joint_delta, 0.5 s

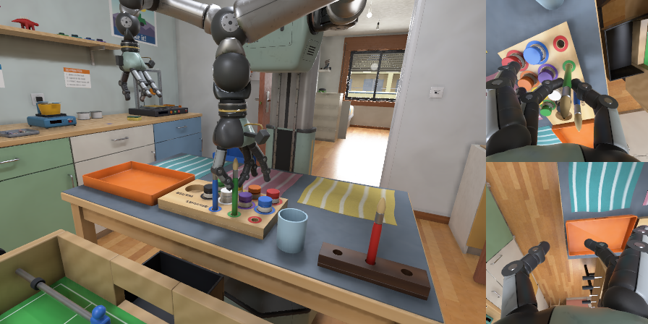R joints 124 56 -132 113 -71 12 44, 479 -339 270, 1 1 -100, -15 99 1, 56, tips 0 -38 145, 23 99 132, 0 36 147, -23 99 132. L joints 90 26 -118 75 -65 8 -55, 587 211 109, -5 2 -100, 96 -26 -5, 8, tips 0 14 144, 23 -77 145, 0 -12 146, -23 -78 145. Torso joints 845. Base. Camera 1013 542 318, -77 -56 -29, -59 80 2

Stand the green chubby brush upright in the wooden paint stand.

R500500500500500500500501t500499500i500504496m500500500r500504496 L494497499493505498498492t500488495i500500500m500518491r500500500 B500500500
